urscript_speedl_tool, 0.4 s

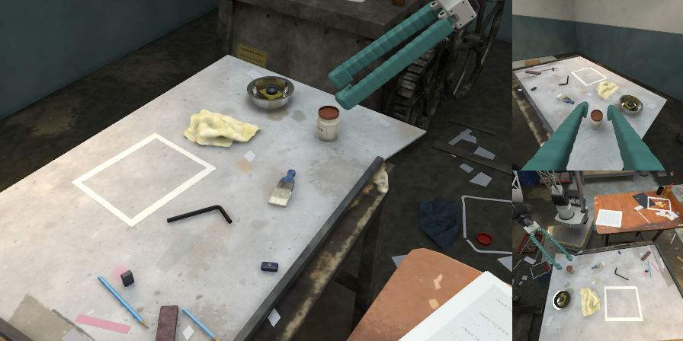R 179 656 1082, -78 63 -6, -7 0 100, 65. Camera 793, -2 64 77, 100 3 0

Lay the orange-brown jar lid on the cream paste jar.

speedl(in_tool([0.007, 0.001, -0.136, 0.00, 0.00, 0.00]), a=5)
rq_move(167)
